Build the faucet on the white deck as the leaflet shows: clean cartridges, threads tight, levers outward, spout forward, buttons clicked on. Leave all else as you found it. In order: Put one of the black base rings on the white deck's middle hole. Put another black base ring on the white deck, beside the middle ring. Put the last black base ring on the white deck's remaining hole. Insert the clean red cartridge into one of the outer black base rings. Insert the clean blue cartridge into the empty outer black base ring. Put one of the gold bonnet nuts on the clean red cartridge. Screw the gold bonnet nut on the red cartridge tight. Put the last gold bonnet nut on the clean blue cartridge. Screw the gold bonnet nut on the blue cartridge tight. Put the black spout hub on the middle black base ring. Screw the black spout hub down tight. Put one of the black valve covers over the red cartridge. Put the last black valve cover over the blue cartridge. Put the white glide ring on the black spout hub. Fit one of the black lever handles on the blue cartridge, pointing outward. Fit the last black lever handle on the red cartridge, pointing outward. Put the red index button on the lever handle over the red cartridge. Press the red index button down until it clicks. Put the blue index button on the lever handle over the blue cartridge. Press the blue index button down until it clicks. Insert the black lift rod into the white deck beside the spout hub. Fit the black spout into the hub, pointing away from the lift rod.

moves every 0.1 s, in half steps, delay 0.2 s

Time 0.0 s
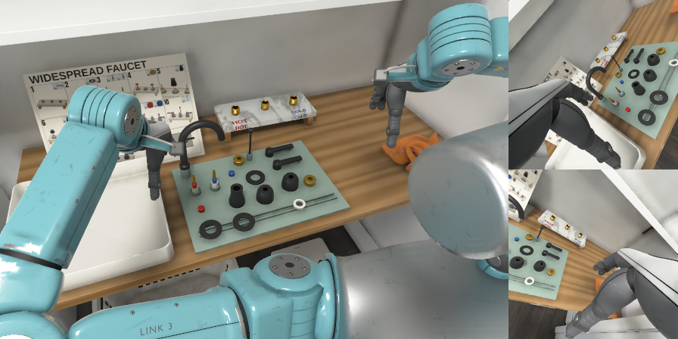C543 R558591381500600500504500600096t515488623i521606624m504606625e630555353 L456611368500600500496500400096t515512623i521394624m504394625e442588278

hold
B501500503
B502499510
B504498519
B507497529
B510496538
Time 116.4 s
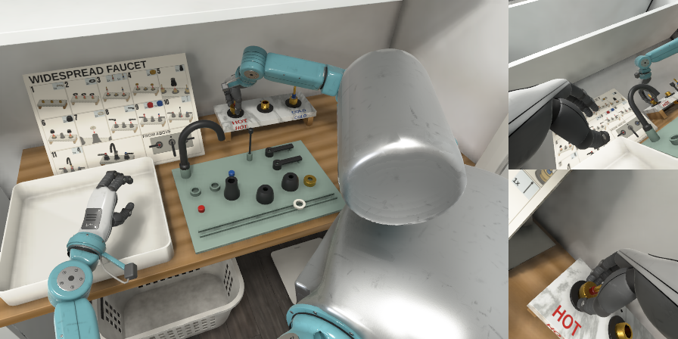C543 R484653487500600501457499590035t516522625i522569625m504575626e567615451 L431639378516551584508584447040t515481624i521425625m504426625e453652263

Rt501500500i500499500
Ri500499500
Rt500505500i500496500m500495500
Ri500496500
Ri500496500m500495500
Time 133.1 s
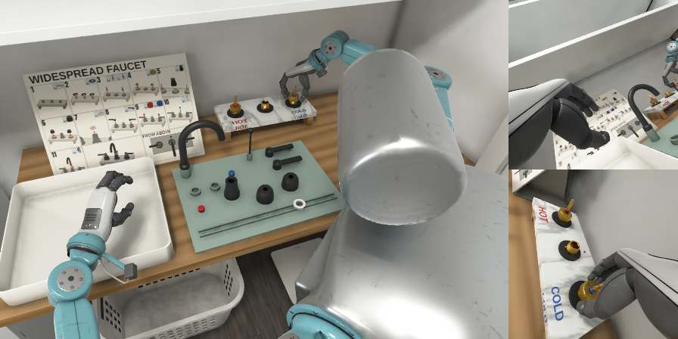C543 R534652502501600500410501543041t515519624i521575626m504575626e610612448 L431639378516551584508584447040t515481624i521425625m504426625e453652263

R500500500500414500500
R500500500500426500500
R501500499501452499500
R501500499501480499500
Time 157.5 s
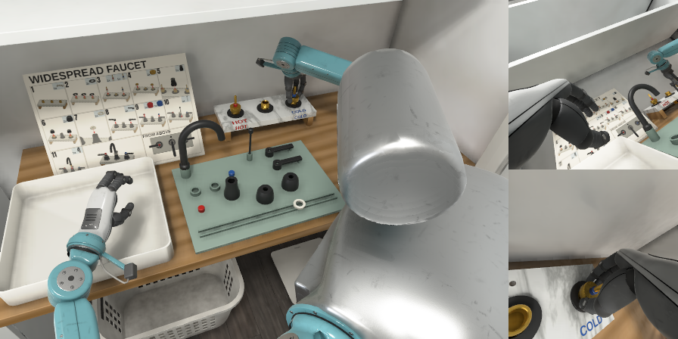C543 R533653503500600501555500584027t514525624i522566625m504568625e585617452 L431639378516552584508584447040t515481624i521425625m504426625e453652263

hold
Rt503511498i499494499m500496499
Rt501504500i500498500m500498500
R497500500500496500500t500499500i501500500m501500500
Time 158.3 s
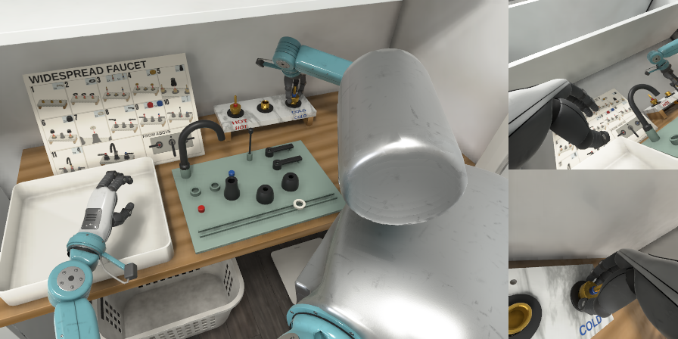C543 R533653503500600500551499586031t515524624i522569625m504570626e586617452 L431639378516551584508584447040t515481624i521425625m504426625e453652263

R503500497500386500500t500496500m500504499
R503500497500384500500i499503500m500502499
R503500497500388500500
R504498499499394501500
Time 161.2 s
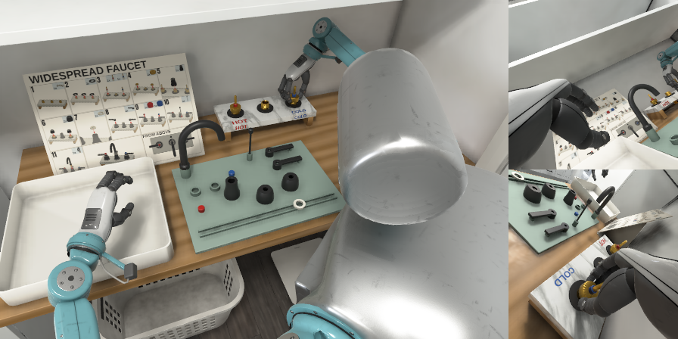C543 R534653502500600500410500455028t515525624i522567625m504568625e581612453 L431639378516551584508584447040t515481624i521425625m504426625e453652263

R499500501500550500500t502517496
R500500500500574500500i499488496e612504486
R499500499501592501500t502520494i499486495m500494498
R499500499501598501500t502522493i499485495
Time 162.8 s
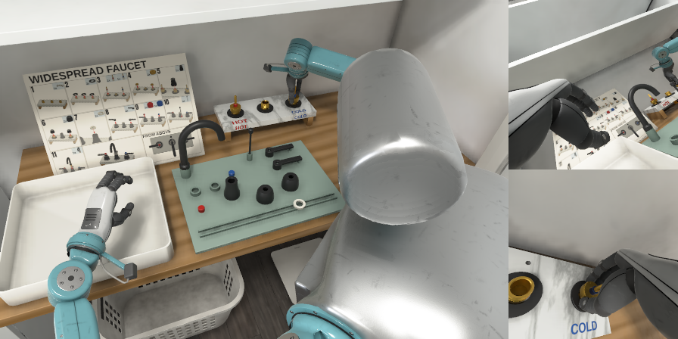C543 R533653503500600500534500594027t514526624i522566625m503569625e592616452 L431639378516552584508584447040t515481624i521425625m504426625e453652263

Rt504514497i499490498m501495499
hold
Rt502510498i499492498m500496499
Rt500503499i500497499m500499499
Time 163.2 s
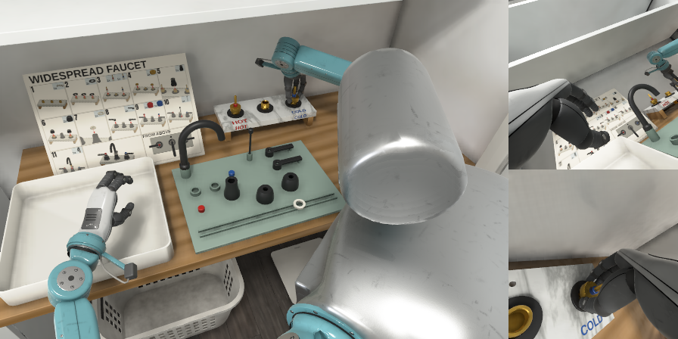C543 R533653503500600500555499583027t515526624i522567625m504569625e585617452 L431639378516552584508584447040t515481624i521425625m504426625e453652263

R500500500499494501500t499500500i500500499m500500499
R500500500499482501500t500499500i500501500m500501500
R499500499500464500500t500498500i500501500m500502500
R500500497500430500500t500498500i500502500m500503500
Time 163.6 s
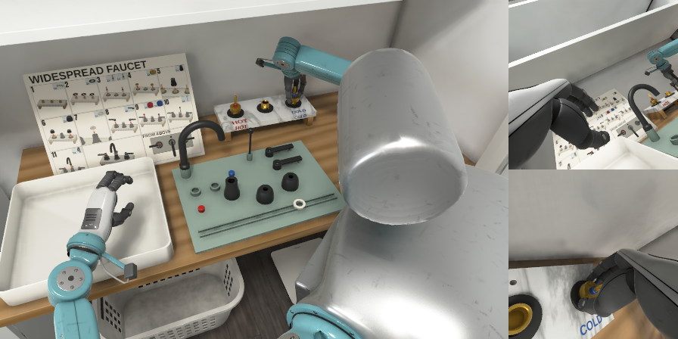C543 R533653503500600500552500585030t514524624i522568625m504570625e585617452 L431639378516552584508584447040t515481624i521425625m504426625e453652263

R500500497500400500500t500495500i500505500m500505500
R503500497500384500500
R503500497500382500500t501497500i499503500m500501500
R503498497499388501500
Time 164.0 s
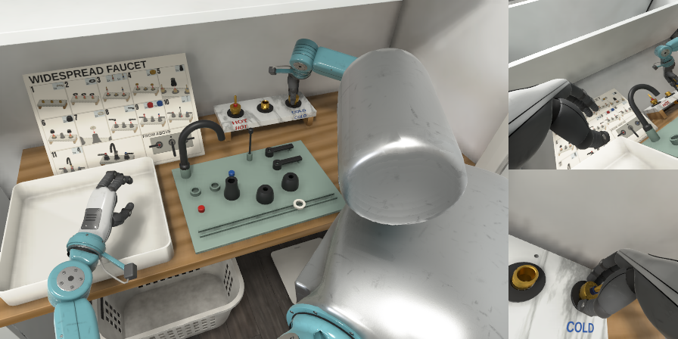C543 R533653503500600500499500600038t514521624i522572625m504574625e598616451 L431638378516551584508584447040t515481624i521425625m504426625e453652263

R501498499499396501500
R503500500500400503500
R503498503500404503500
R503498503500404500500e470502509
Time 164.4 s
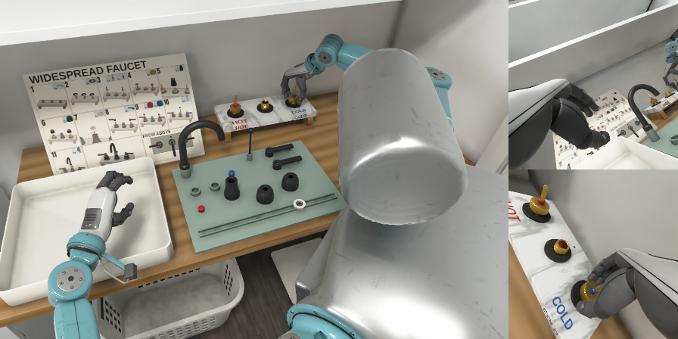C543 R533653502501600500428501570041t515519624i521574625m504575625e611612447 L431639377516551584508584447040t515481624i521425625m504426625e453652263

R501500501500402500500
R501498501500400500500
R501502499500410500500
R500502500500422500500
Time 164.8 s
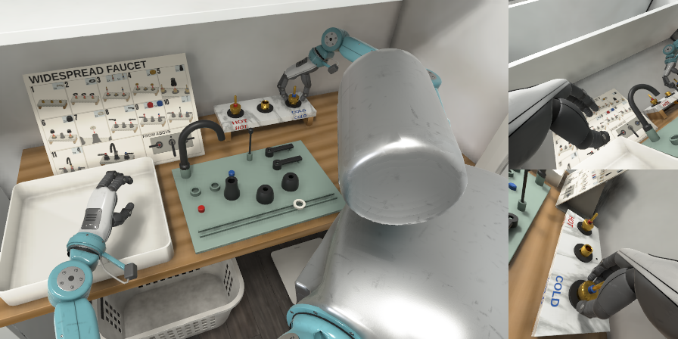C543 R534653503500600500400500507041t515519624i521574625m504575625e605613449 L431639378516551584508584447040t515481624i521425625m504426625e453652263

R501500499500438500500
R500500497501466499500
hold
hold
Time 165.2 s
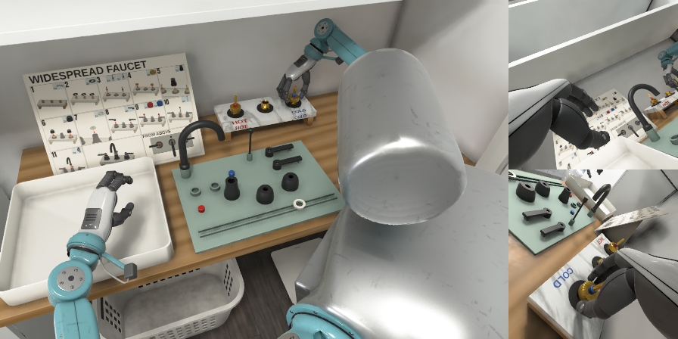C543 R534653502499600500410499457041t515519624i521574625m504575625e584613453 L431639378516552584508584447040t515481624i521425625m504426625e453652263

hold
R500500500500500500500t500505500i500496500m500496500
Rt500506500i500495500
R501500501i500495500m500496500
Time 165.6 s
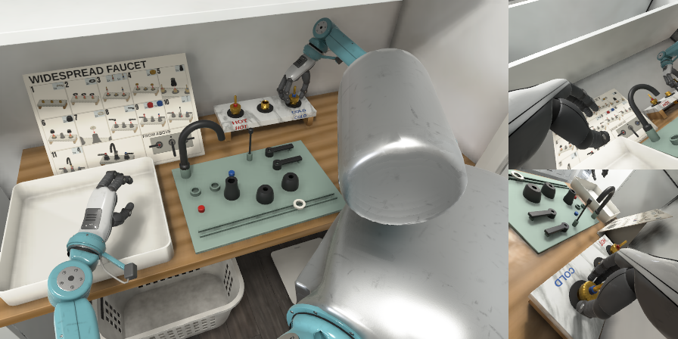C543 R534653502500600500410500456040t515519624i521574625m504574625e582612453 L431639378516552584508584447040t515481624i521425625m504426625e453652263

Rt500505500i500495500m500496500
Rt500499500i500499500m500496500
Rm500498500
Rt500508498i500495498
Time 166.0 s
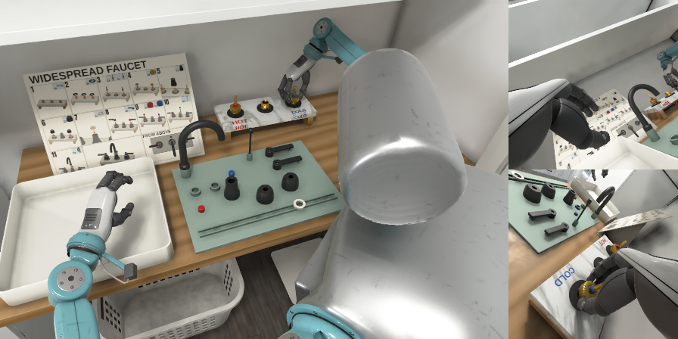C543 R534653502500600500410500456031t515524625i521569626m504569625e582612453 L431639377516551584508584447040t515481624i521425625m504426625e453652263

Rt501516496i500490497m500496498
R500500500500506500500t501514497
R500500500500524500500t501515497i499490498
R499500501500548500500i499490498m501496499
R499500501500574500500t501517496i499489498m501495499
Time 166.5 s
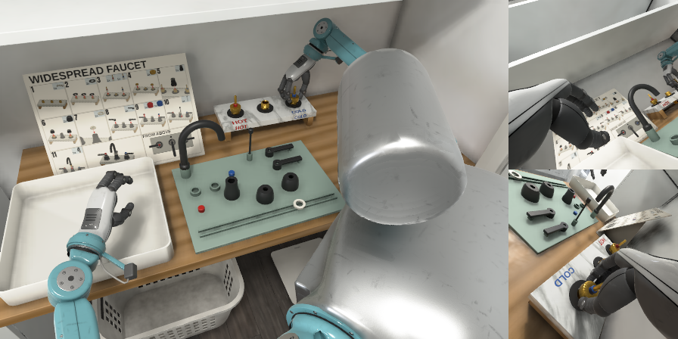C543 R534653502500600500409500459028t516525624i522567625m504568625e583613453 L431639378516551584508584447040t515481624i521425625m504426625e453652263

R497500500500592500500t501519494i499487496m500494498
R499500499500600500500t502521494i499485496m500493498
R497500500500600503500
R497500500500598503500i499486496
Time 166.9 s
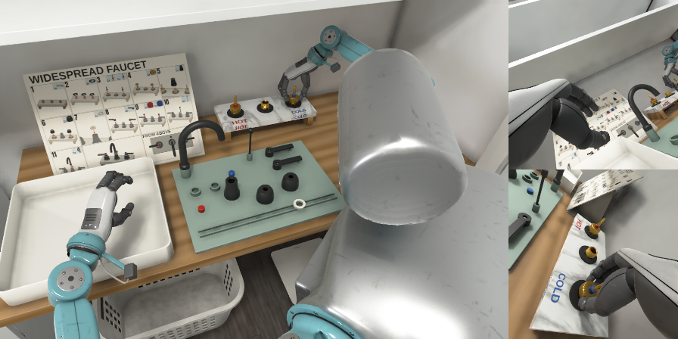C543 R534653502501600500401501513027t515526624i521567625m504568625e602615450 L431638377516551584508584447040t515481624i521425625m504426625e453652263

R497500500501596501500
R497500503500598500500
R497500503499604501500e472504511
R497500503500606500500
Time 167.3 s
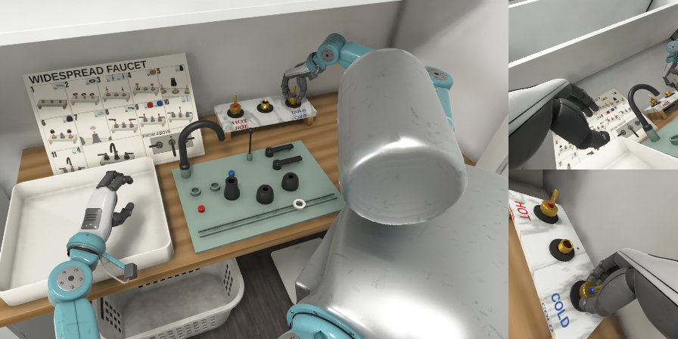C543 R533653502501600500433500574027t514526624i521567625m504568625e611612447 L431639378516551584508584447040t515481624i521425625m504426625e453652263

R499500504500606500500
R500500503500600500500
R500500503500588500500t507521494
R501500501501556499500
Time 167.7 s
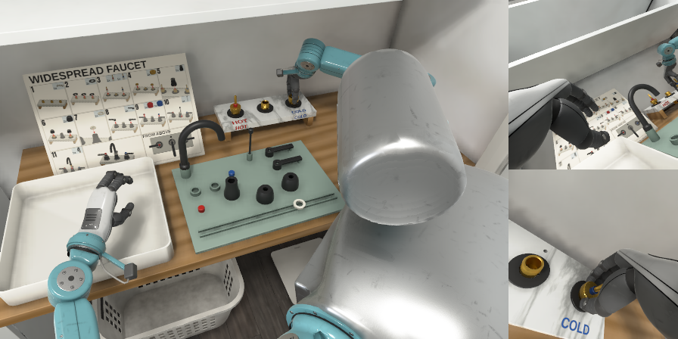C543 R533653503500600500501500600027t512526624i522566625m504569625e602614450 L431639377516551584508584447040t515481624i521425625m504426625e453652263

Rt510522494m500492497
R504498499499506499500
hold
hold
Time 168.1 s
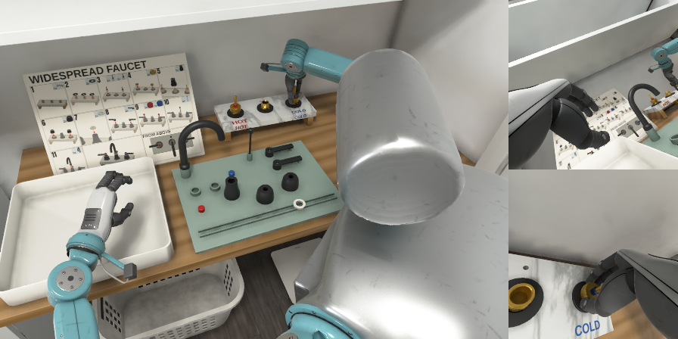C543 R532653503500600501533499594026t512526624i522565625m504570625e592617452 L431639378516552584508584447040t515481624i521425625m504426625e453652263

R504500499500500500500t506517495i499491497m500493497
R504500499500496500500t502506499i499497499m500497499
R504500499499486499500t499499500i500501500m500501500
R504500499499472499500t499499500i500501500
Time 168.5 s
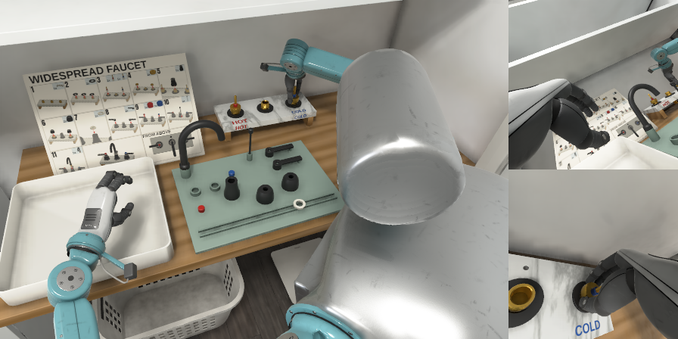C543 R532653503500600501533499594026t514526624i522565625m504570625e591617452 L431639378516552584508584447040t515481624i521425625m504426625e453652263

R503500497497448500500t499499500i500501500m500502500
R503500497499432501500t500498500i500502500m500502500
R503500497500450500500t500495500i500506500m500505500
R501500499500478500500t500494500i499507500m500503500
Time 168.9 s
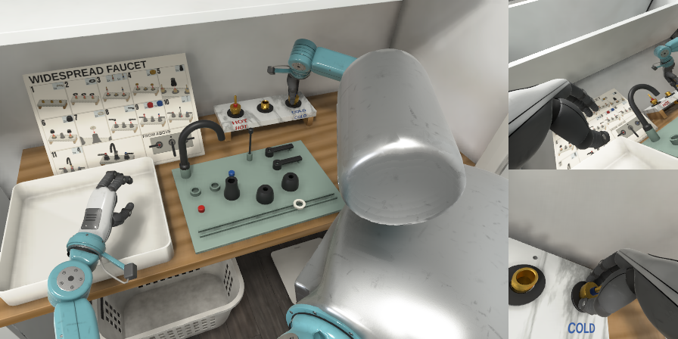C543 R532653503500600500507500600031t514524625i522568625m504572625e597616451 L431639378516551584508584447040t515481624i521425625m504426625e453652263

Rt501496500m500501500
Rt501499500i499502500
Rt501505500i500497500m500497500
Rt501507500i500495500m500495500
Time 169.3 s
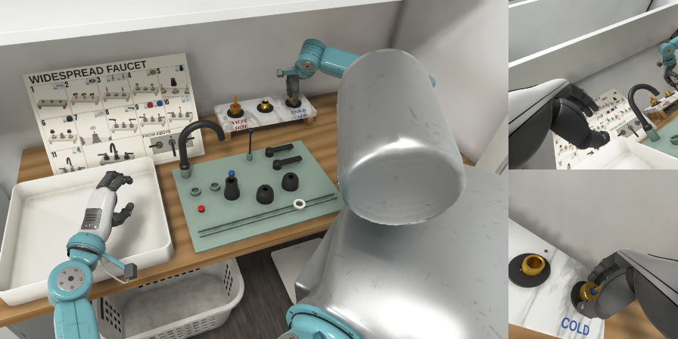C543 R532653503500600500491500600042t514518625i521575625m504575625e602615450 L431639378516551584508584447040t515481624i521425625m504426625e453652263

Rm500495500
Rt500505500i500495500m500495500
Rt500500499i500495500m500498500
Ri500495500m499500500
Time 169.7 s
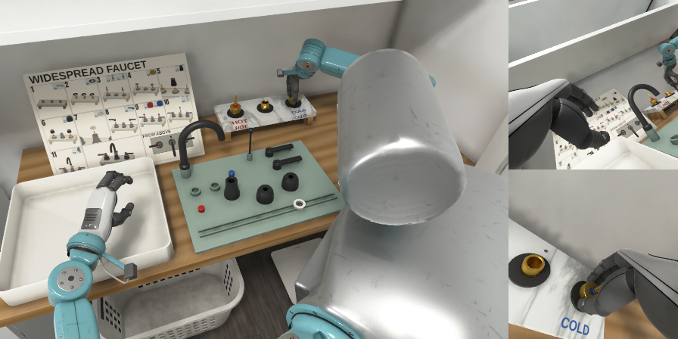C543 R533653503500600500491500600031t515524625i521570625m504570625e603615450 L431639378516551584508584447040t515481624i521425625m504426625e453652263

Rt501511498i500495499m500496499
Rt502522495i499490497m500493498
R500500500500502500500t501519496i499491497
R501500501500510500500t501519495i499490497
R503500500500520500500t502521493i499488496m501492497e489496503
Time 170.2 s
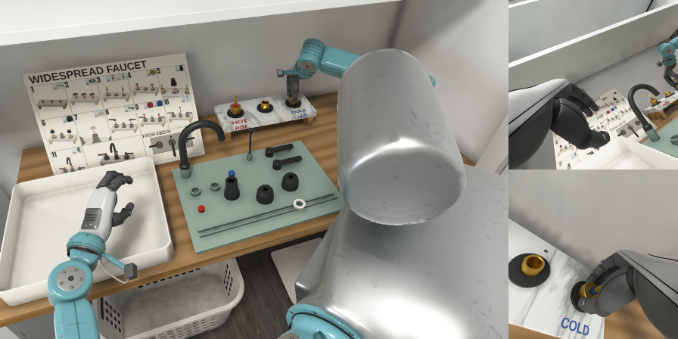C543 R532653503500600500490500600028t516526624i521567625m504569625e603615450 L431639378516551584508584447040t515481624i521425625m504426625e453652263

R506500500500526500500t502524493i499487496m501491497
R506500500500528500500t503526491i499485495m500490496
R506500500500532500500t504527490i499483494m500489496
R506500500499532499500
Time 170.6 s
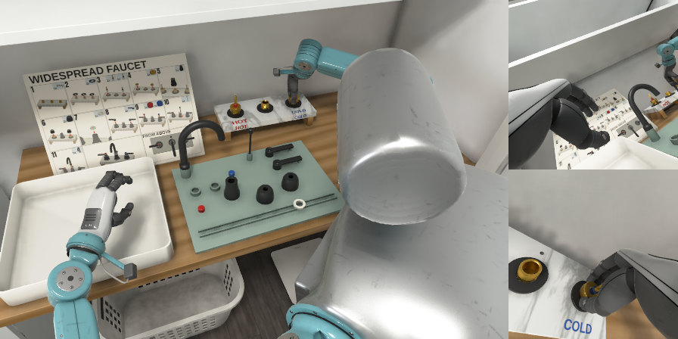C543 R532653503500600500502500600027t514526624i521567625m505570626e600615451 L431639378516552584508584447040t515481624i521425625m504426625e453652263

R508500500500522497500t506527491i499484495
hold
hold
R506500500499496499500t504520494i498488497m500491497
